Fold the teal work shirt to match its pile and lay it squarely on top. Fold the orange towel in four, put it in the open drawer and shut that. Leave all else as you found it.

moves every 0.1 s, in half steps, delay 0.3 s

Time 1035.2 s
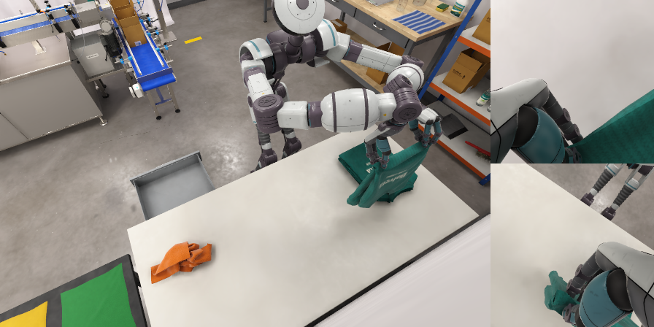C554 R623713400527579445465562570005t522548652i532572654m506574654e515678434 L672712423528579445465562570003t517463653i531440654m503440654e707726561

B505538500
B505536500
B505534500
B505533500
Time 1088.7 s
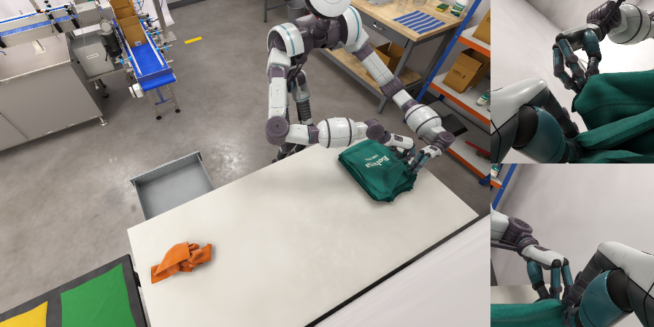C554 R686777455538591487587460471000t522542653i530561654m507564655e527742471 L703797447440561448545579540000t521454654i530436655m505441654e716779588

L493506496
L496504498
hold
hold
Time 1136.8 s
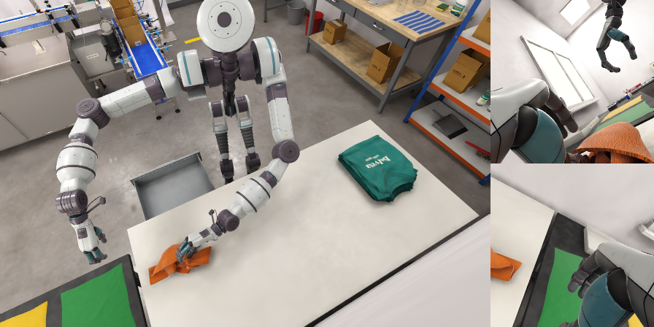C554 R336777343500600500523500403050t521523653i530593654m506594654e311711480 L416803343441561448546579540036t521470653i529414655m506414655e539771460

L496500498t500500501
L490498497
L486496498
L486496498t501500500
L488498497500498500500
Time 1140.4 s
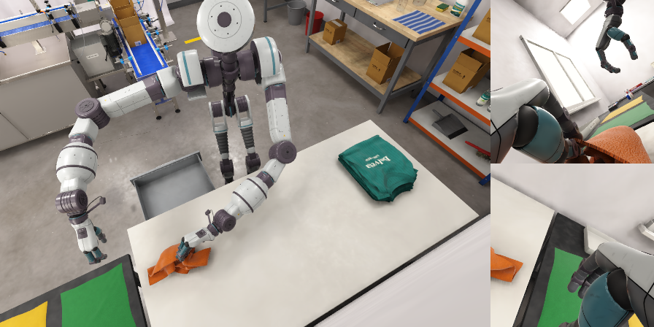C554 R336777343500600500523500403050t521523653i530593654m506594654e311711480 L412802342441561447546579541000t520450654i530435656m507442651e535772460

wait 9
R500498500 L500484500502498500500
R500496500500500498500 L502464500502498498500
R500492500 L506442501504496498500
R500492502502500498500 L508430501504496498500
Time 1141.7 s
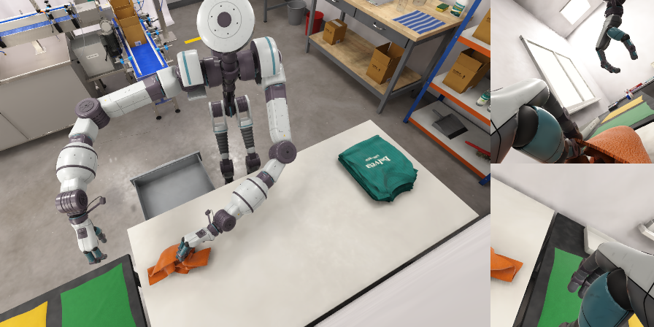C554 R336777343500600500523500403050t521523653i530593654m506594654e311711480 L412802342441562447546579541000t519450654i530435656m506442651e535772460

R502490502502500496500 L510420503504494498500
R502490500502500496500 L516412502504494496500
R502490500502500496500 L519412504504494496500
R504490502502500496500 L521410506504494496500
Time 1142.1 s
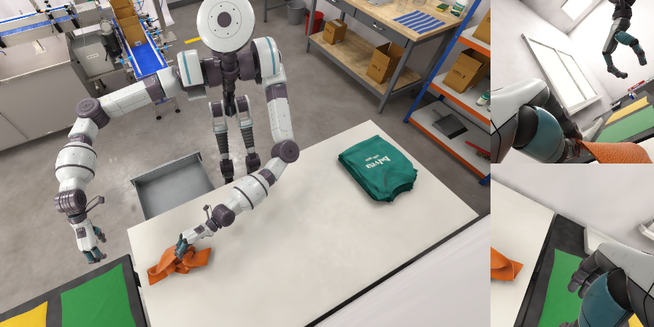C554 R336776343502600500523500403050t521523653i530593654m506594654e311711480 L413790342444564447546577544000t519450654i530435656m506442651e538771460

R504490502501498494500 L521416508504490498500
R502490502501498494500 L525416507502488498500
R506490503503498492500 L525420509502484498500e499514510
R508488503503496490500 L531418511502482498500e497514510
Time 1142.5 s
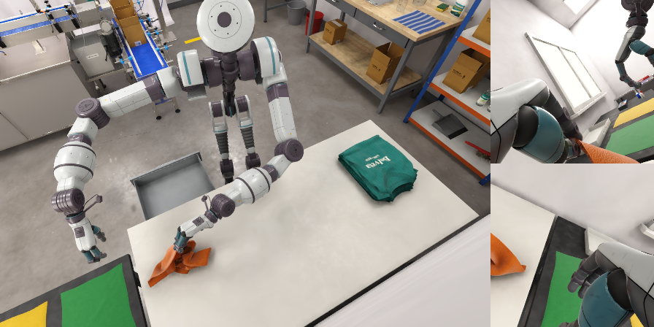C554 R337774343505600501523500403050t521523653i530593654m506594654e311711480 L418772343448567447546574548000t519450654i530435656m506442651e542769460

R512488503503496488500 L536420514502480500500e495516511
R515490504503496490500 L542420515502480500500e499512508
R519490506503496490500 L546420517502482498500e502504504
R523490505503496490500 L548424519502482498500e506500501
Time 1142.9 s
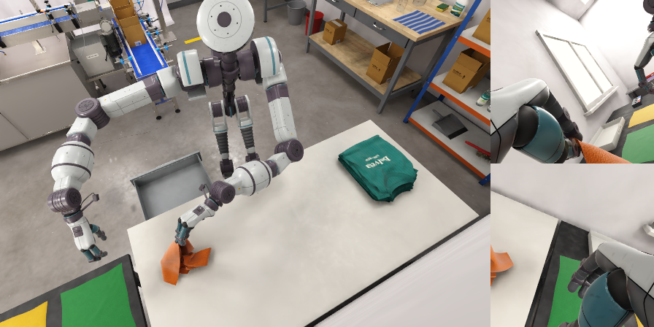C554 R338772344511599503526500403050t521523653i530593654m506594654e311711480 L424756345455568442541573554000t519450654i530435656m506442651e543771461

R523490505505496489500 L551426520502480498500e510496499
R525490505505496489500 L553426520502480498500
R525490505503498488500 L555426520502480498500
R527494505503498488500 L555430520502482498500
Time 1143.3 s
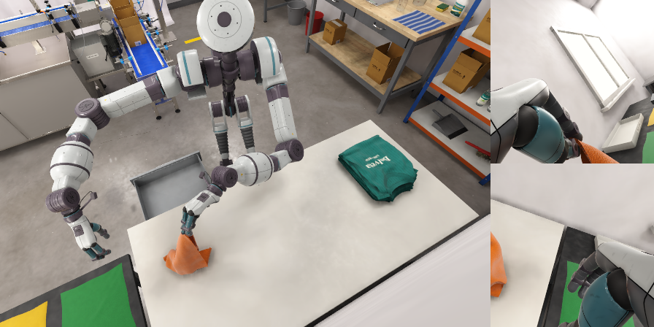C554 R343769345519598506529500404050t521523653i530593654m506594654e312711479 L435738349465570438533572561000t519450653i530435656m506442651e544772462

R527496507503496490500 L555432520502482498500
R529496507503496490500 L555432520500482498500e519474488
R529498505505496487500 L557438520498480500500e541458485
R529498505506494483500 L561440519496482500500e551454486
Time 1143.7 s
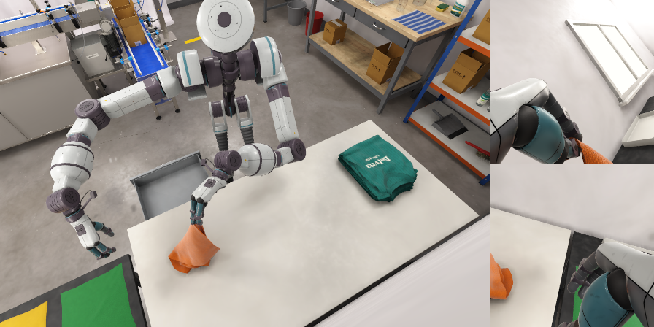C554 R348768346526596508530500405050t521523653i530593654m506594654e312712479 L446725352473571435527571565000t519450653i530435656m506442651e546770461

R533498504508494483500 L563440519496482498500e541462491
R535500504508494483500 L563442521496482498500e545458493
R537498504506494483500 L565440521496482500500e556446494
R535500506506494483500 L569442520496484500500e552454496
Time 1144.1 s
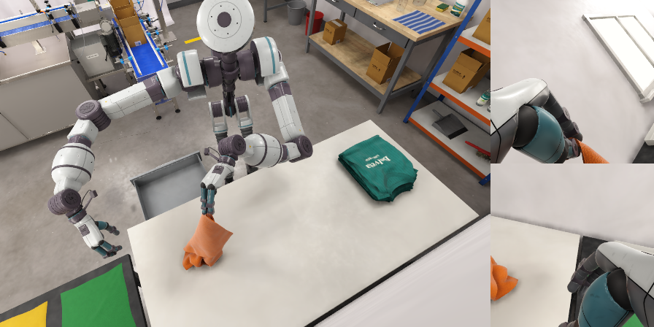C554 R355767348536592513534500406050t521523653i530593654m506594654e313713477 L460711357482569430517572567000t519450653i530435656m506442651e555762459

R541498505506494483500 L571446522496484500500e538470502
R543500505508494483500 L571448524496482500500e525486503
R545500507508494483500 L571448522494482501500e515496504
R547502507508494483500 L571450522494482499500e515496504
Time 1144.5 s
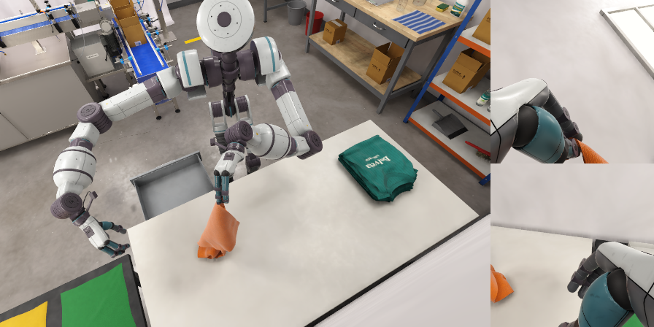C554 R362766349544588518538500407050t521523653i530593654m506594654e314714475 L472701360489567426510574566000t519450653i530435656m506442651e563754458

R551502508506494483500 L571454522496482498500e523490505
R553500508506494483500 L573456524496482498500e529482507
R555502510508494483500 L573460524496484500500e533484508
R559504509510492481500 L573464524496484500500e533486510
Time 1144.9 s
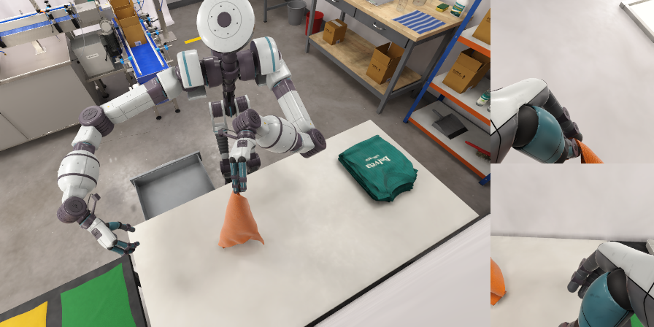C554 R372766351553581525542501409050t521523653i530593654m506594654e316716472 L487690365499564423502577564000t519450653i530435656m506442651e568753459

R566506511513492476500 L573466524496484500500e536486512
R572508512515490472500 L573468526496484498500
R580512517517490472500 L575472526496484498500
R587514518515490472500e523530475 L574472528496486498500
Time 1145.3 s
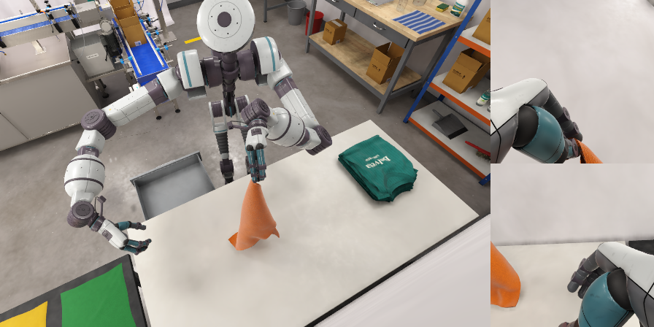C554 R386766353563570534547500412050t521523653i530593654m506594654e319720468 L504681370508561421494579561000t519450653i530435656m506442651e576749462

R585512519515490474500 L569476526496488498500
R578510517514490478500 L563480525496488498500e537488520
R566510515512492483500e524544485 L550486518498490500500
R550510510508496485500e519546494 L538490514500492500500
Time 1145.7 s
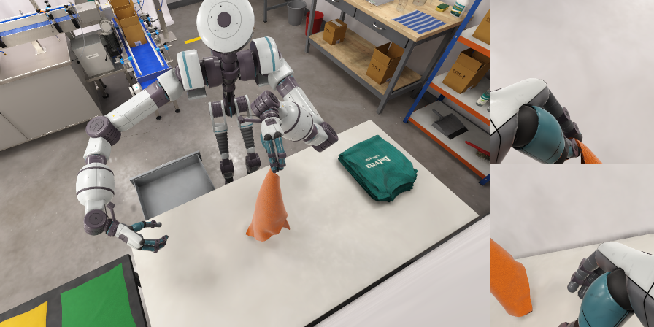C554 R403768357572553545553500415050t521523653i530593654m506594654e324727463 L520676376516559421489581558000t519450653i530435656m506442651e584747466

R527508507505498491500e512530499 L519494508500496500500
R508502503
hold
hold
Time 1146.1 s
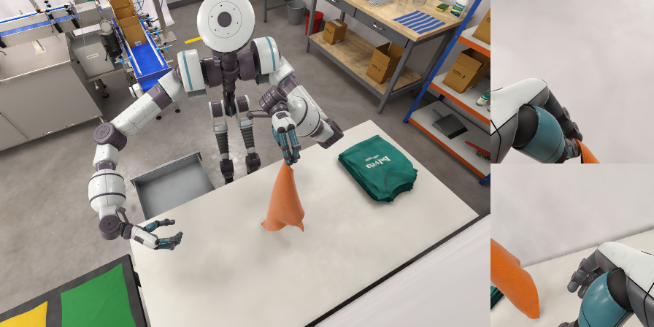C554 R414769360575543551557500418050t521523653i530593654m506594654e327733461 L528674379520558421486581556000t519450653i530435656m506442651e588746468

hold
hold
hold
R502500500
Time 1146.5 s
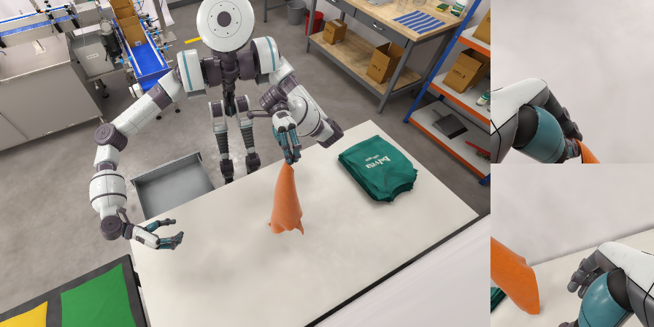C554 R414769360575542552557500418050t521523653i530593654m506594654e328734461 L528674379520558421486582556000t519450653i530435656m506442651e589746469

hold
hold
hold
hold
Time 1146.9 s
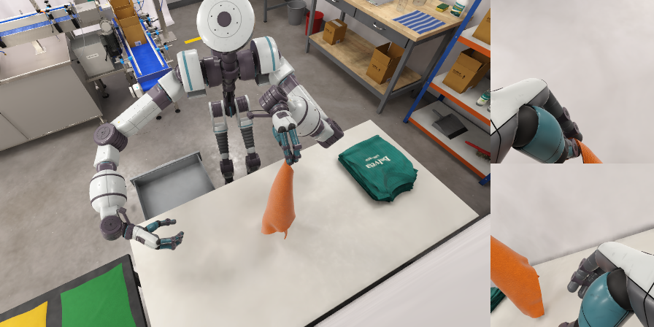C554 R414769360575542551557500418050t521523653i530593654m506594654e328734461 L528674379520558421486582556000t519450653i530435656m506442651e589746469

hold
hold
hold
hold
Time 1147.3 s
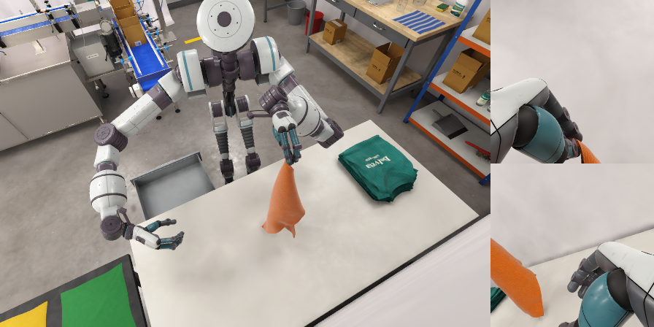C554 R414769360575542552557500418050t521523653i530593654m506594654e328734461 L528674379520558421486582556000t519450653i530435656m506442651e589746469

hold
hold
hold
hold
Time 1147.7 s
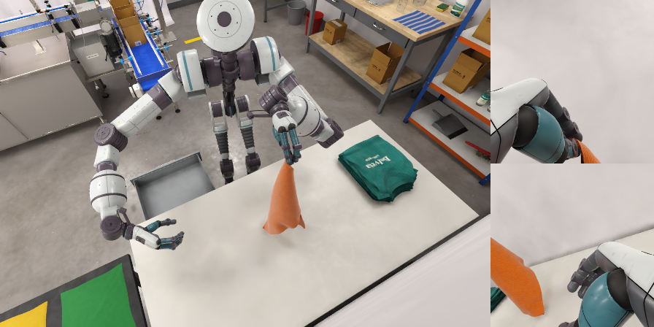C554 R414769360575542551557500418050t521523653i530593654m506594654e328734461 L528674379520558421486582556000t519450653i530435656m506442651e589746469

hold
hold
hold
hold
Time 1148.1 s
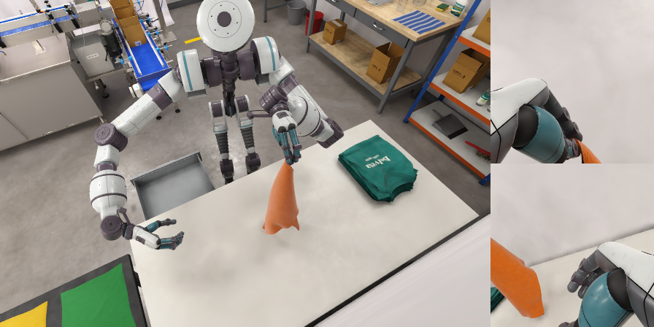C554 R414769360575542551557500418050t521523653i530593654m506594654e328734461 L528674379520558421486582556000t519450653i530435656m506442651e589746469

hold
hold
hold
hold
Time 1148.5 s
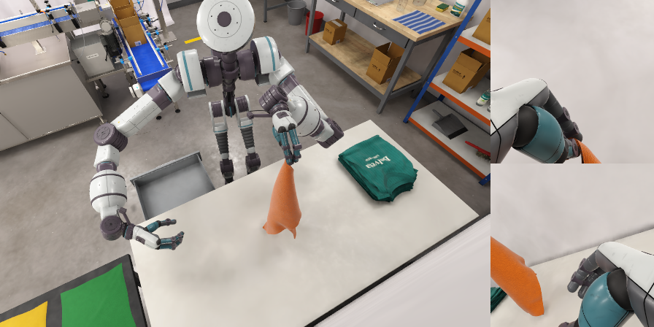C554 R414769360575542551557500418050t521523653i530593654m506594654e328734461 L528674379520558421486582556000t519450653i530435656m506442651e589746469

hold
hold
hold
hold
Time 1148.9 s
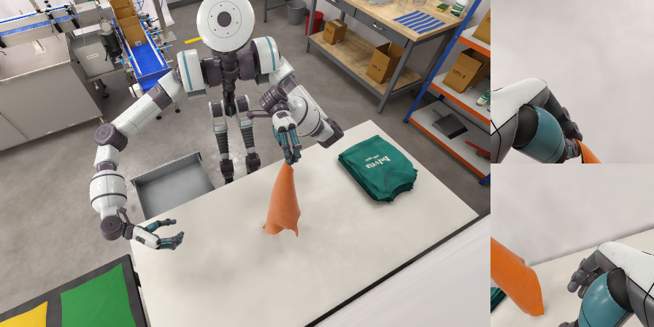C554 R414769360575542551557500418050t521523653i530593654m506594654e328734461 L528674379520558421486582556000t519450653i530435656m506442651e589746469

hold
hold
hold
hold
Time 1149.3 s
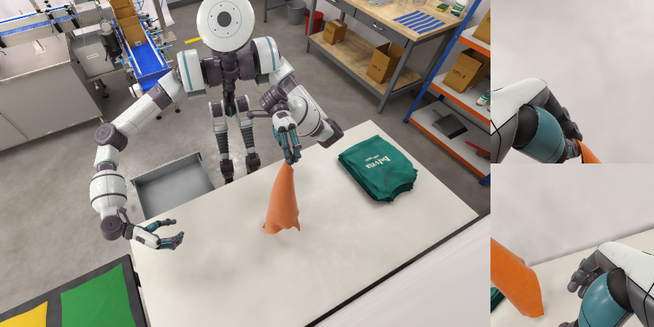C554 R414769360575542551557500418050t521523653i530593654m506594654e328734461 L528674379520558421486582556000t519450653i530435656m506442651e589746469

hold
hold
hold
hold
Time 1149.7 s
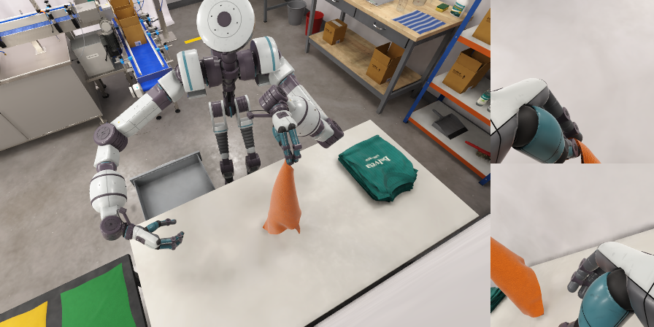C554 R414769360575542551557500418050t521523653i530593654m506594654e328734461 L528674379520558421486582556000t519450653i530435656m506442651e589746469

hold
hold
hold
hold
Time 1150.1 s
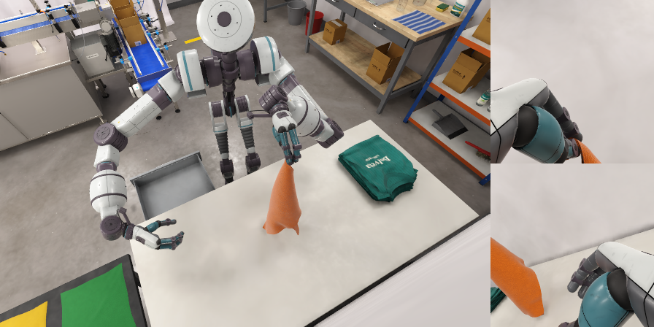C554 R414769360575542551557500418050t521523653i530593654m506594654e328734461 L528674379520558421486582556000t519450653i530435656m506442651e589746469

hold
hold
hold
hold
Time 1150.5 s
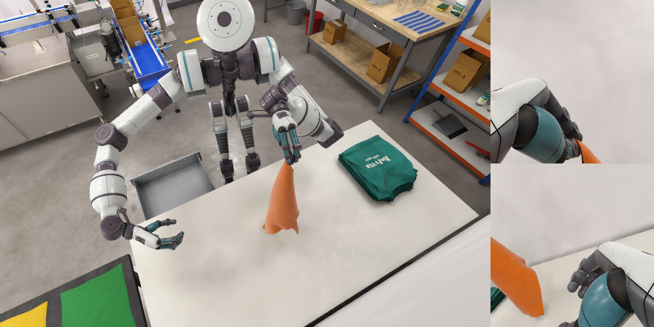C554 R414769360575542551557500418050t521523653i530593654m506594654e328734461 L528674379520558421486582556000t519450653i530435656m506442651e589746469

hold
hold
hold
hold
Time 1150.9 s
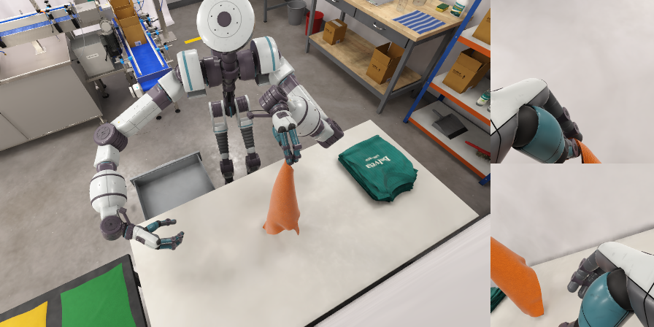C554 R414769360575542551557500418050t521523653i530593654m506594654e328734461 L528674379520558421486582556000t519450653i530435656m506442651e589746469

hold
hold
hold
hold
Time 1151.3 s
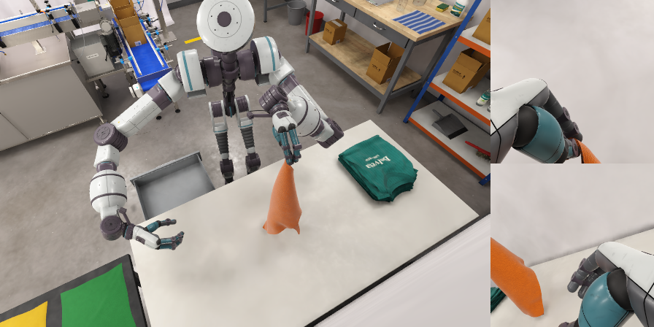C554 R414769360575542551557500418050t521523653i530593654m506594654e328734461 L528674379520558421486582556000t519450653i530435656m506442651e589746469

hold
hold
hold
hold
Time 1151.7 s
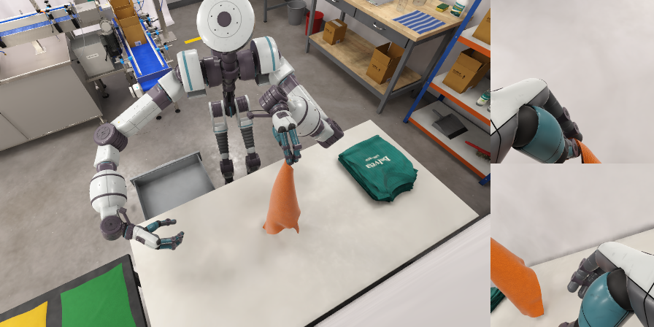C554 R414769360575542551557500418050t521523653i530593654m506594654e328734461 L528674379520558421486582556000t519450653i530435656m506442651e589746469

hold
hold
hold
hold
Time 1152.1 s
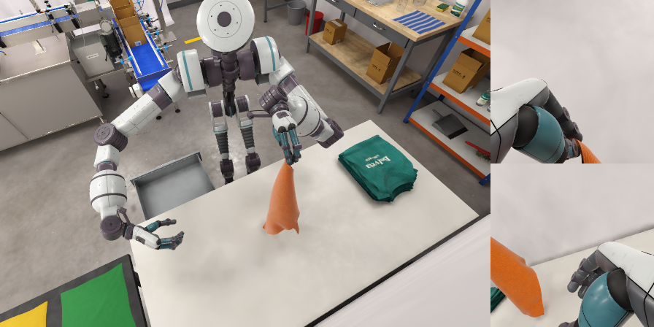C554 R414769360575542551557500418050t521523653i530593654m506594654e328734461 L528674379520558421486582556000t519450653i530435656m506442651e589746469

hold
hold
hold
hold
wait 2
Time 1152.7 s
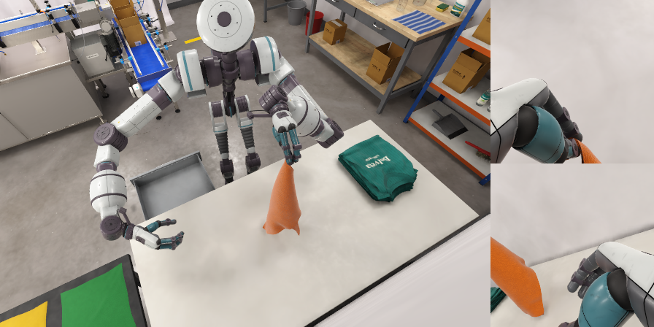C554 R414769360575542551557500418050t521523653i530593654m506594654e328734461 L528674379520558421486582556000t519450653i530435656m506442651e589746469

hold
hold
hold
hold
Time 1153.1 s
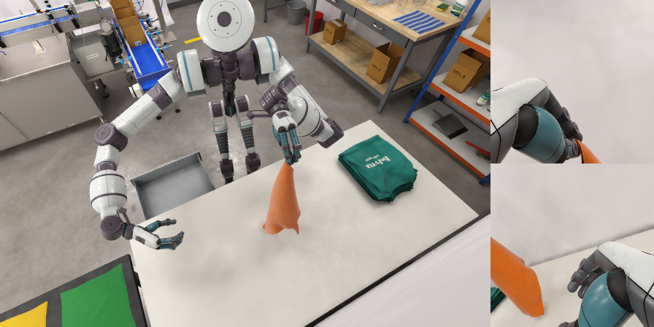C554 R414769360575542551557500418050t521523653i530593654m506594654e328734461 L528674379520558421486582556000t519450653i530435656m506442651e589746469

R509494505492498503500t500502500i500498500m500498500
R519490512486498504500t500505500i500496500m500495500
R533484520479496506500i500496500
R539482526473496509500t500505500i500496500m500495500
R546476529467494512500t500502500i500499500m500499500
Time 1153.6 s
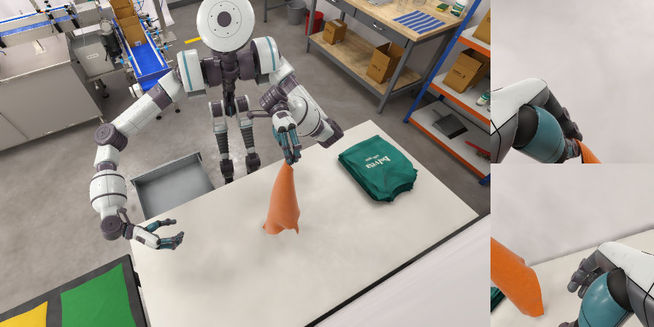C554 R415769360574544551557499418050t521523653i530593654m506593654e328734461 L528674379520558421486582556000t519450653i530435656m506442651e589746469

R550476533465494512500t501511498i500493499m500496499
R554478534463494512500t500501500i500498500m500498500
R554478534463494512500t500506499i500496500m500497500e482476516
R554478534463494512500t499496501i500502501m499500501
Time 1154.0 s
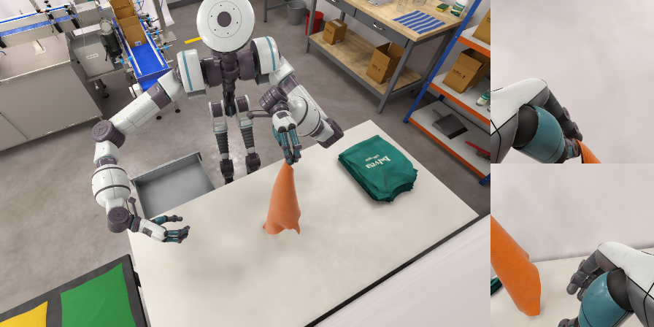C554 R423765366569559543561486422039t522528653i530588654m506588654e324731465 L528674379520558421486582556000t519450653i530435656m506442651e589746469

R554476534463494512500
R554478536463494512500m500501500
R554478536463494512500
R554480534465494512500
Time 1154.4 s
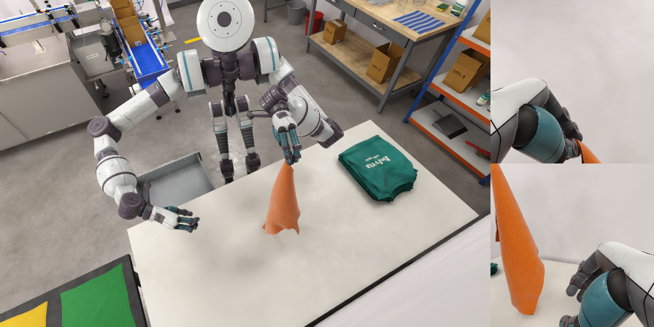C554 R433762371562572530565474428032t522533653i530585654m506585654e321727468 L528674379520558421486582556000t519450653i530435656m506442651e589746469

R556480534465494512500
R556482536463494512500
R556482536463494512500e501482494
R556480536463494512500
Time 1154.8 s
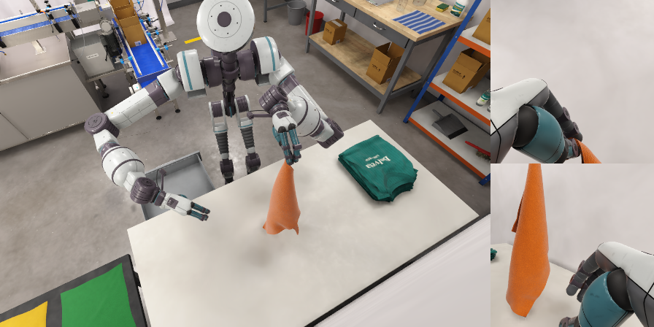C554 R444758378554583512570463439036t521530653i530586655m506586654e319725469 L528674379520558421486582556000t519450653i530435656m506442651e589746469

R558480536463494514500
R558482536463494512500
R558484536463492512500
R558484536463492512500
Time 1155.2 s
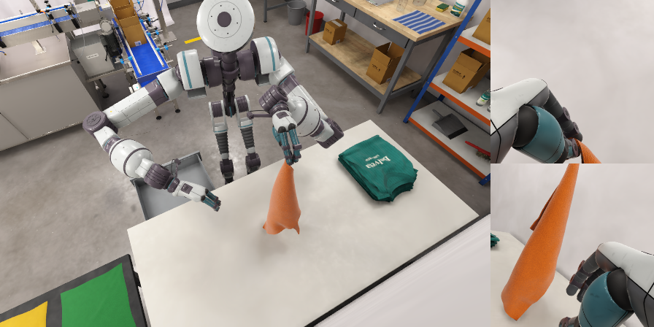C554 R455755384546588492576456453036t521530653i530586655m506586654e319722468 L528674379520558421486582556000t519450653i530435656m506442651e589746468

R560482535463494514500
R560484535463494514500
R558484534463494512500
R558486534463494512500
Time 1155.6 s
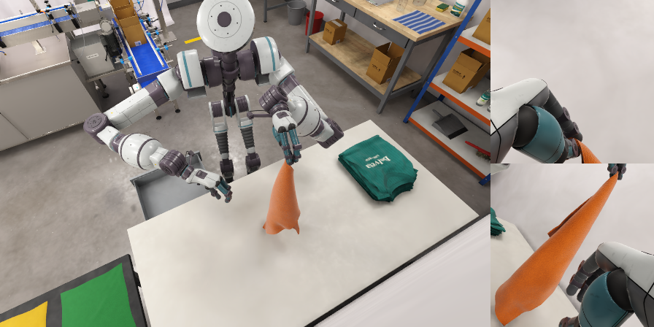C554 R468751391538587468583453471036t521530653i530586655m506586654e323723463 L528674379520558421486582556000t519450653i530435656m506442651e589746468

R558486532463494512500e538528463
R558488532463494512500e544528461
R558490532463494512500
R558492532463494514500
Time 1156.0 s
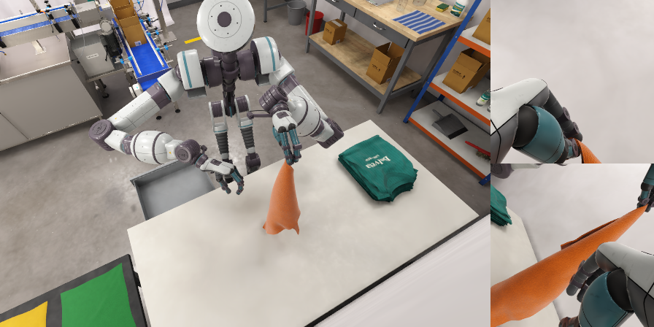C554 R478747397533580450588455485036t521530653i530586655m506586654e328728458 L528674379520558421486582556000t519450653i530435656m506442651e589746468

R558494528463494514500
R555496526463494512500
R554498528463492512500
R554498528463494514500
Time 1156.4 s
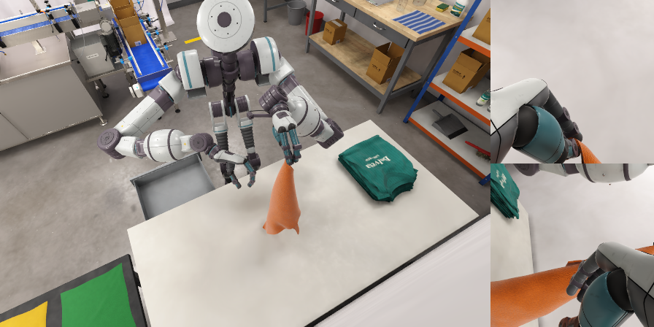C554 R490745402528568432592461499036t521530653i530586655m506586654e337734450 L528674379520558421486582556000t519450653i530435656m506442651e588746468

R554498528463494514500
R554500528463494512500e559526471
R551502524463494512500
R550502518463494512500
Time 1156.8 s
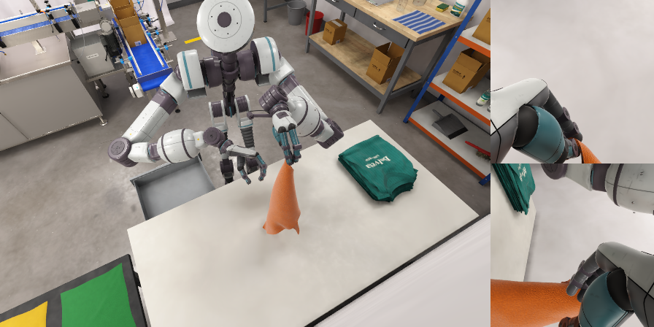C554 R501743407526551418595471512036t521530653i530586655m506586654e349741443 L528674379521558421486582556000t519450653i530435656m506442651e588746468

R552504512463494514500
R552502500467494514500
R551502488471494511500
R548504476477496509500
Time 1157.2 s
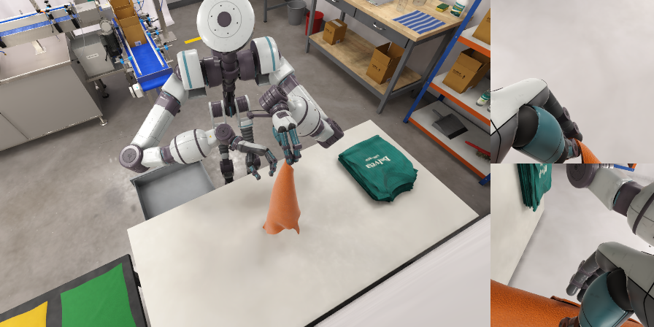C554 R513742412526527407596486523036t521530653i530586655m506586654e364748436 L528674379520558421486582556000t519450653i530435656m506442651e589746468

R543504473481496506500
R528500481
hold
hold
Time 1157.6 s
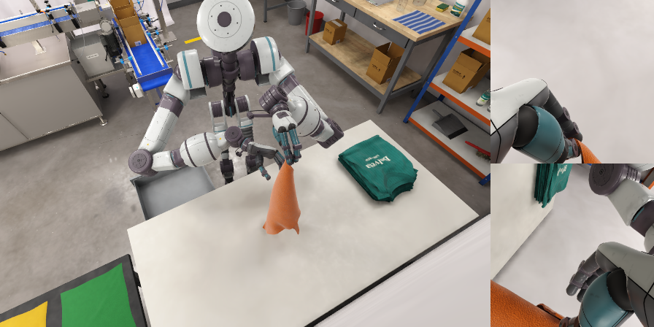C554 R523742409528511405596498528036t521530653i530586655m506586654e373750433 L528674379521558421486582556000t519450653i530435656m506442651e589746468

hold
hold
hold
hold
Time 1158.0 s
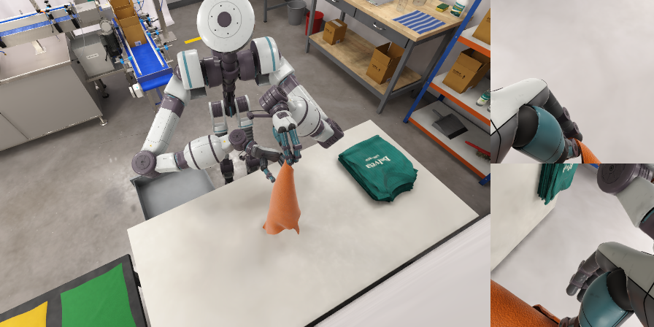C554 R525742407528508404596500528036t521530653i530586655m506586654e374750432 L528674379520558421486582556000t519450653i530435656m506442651e589746468

hold
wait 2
R506500485500498500500e499488494
R512502468500496500500
R518502460500496500500
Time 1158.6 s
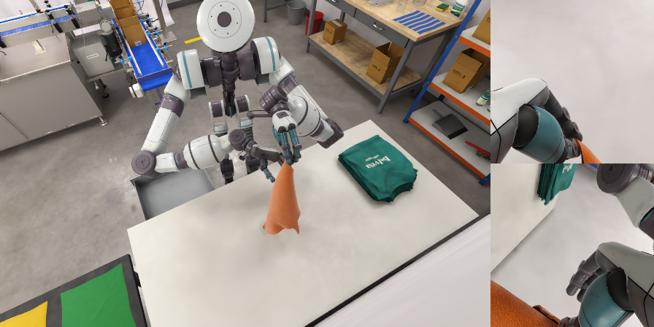C554 R525742407528508405596500529036t521530653i530586655m506586654e374750432 L528674379520558421486582556000t519450653i530435656m506442651e589746469

R518502464500496500500
R520500467500496500500
R523502469500494500500
R525502471500494500500
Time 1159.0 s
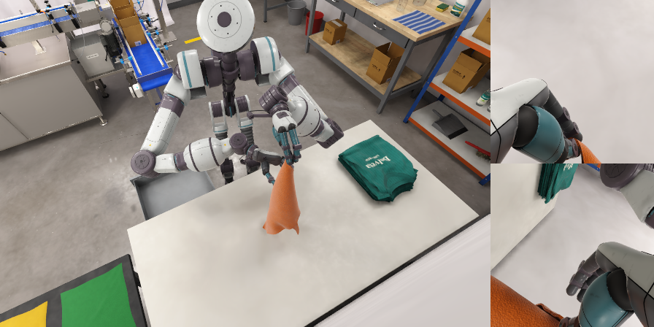C554 R528742401530508405595500531036t521530653i530586655m506586654e374748431 L528674379520558421486582556000t519450653i530435656m506442651e589746468

R523502473500494502500
R516502482
R507500493500498500500
hold
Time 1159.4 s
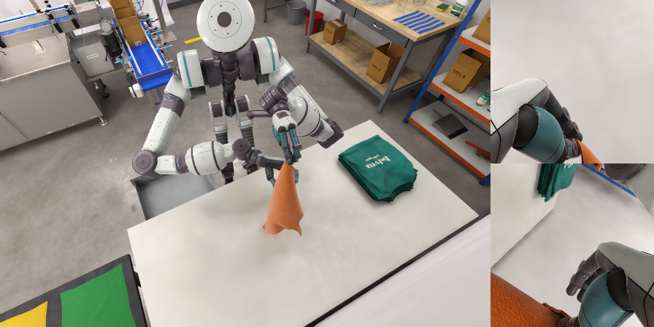C554 R533743395534508406594500534036t521530653i530586655m506586654e377747430 L528674379520558421486582556000t519450653i530435656m506442651e589746468

hold
hold
hold
hold
